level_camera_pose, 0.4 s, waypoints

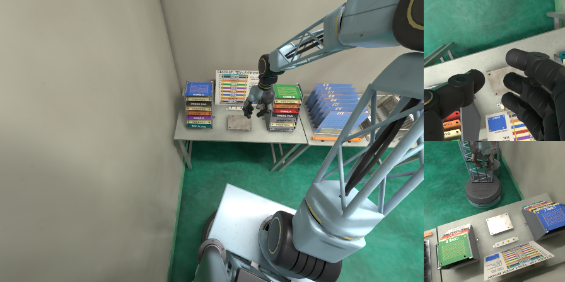R 232 643 551, 0 100 0, -93 0 37, 22, tips 0 -24 176, 30 21 178, 0 21 178, -30 21 178. Base. Head 22 60. Camera 1098, 0 86 50, 100 0 0
R558661388500600500407500537022t500500500i500500500m500500500r500500500 B500500500 E500500

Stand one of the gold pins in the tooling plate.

R558661388500600500407500537023t500499500i500501500m500501500r500501500 B507501614
